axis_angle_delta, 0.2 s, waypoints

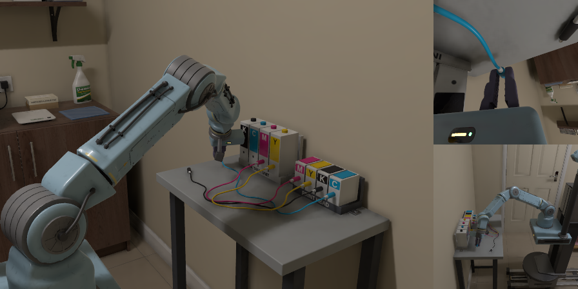R 667 372 52, 18 44 -88, -93 36 -1, 11. Camera -62 -721 525, 53 79 -32, 83 -55 0

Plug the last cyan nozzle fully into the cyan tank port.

position: 0.5 -1.2 1.1; rotation: 0.00 0.00 -1.00 9.5; gripper: 0.0
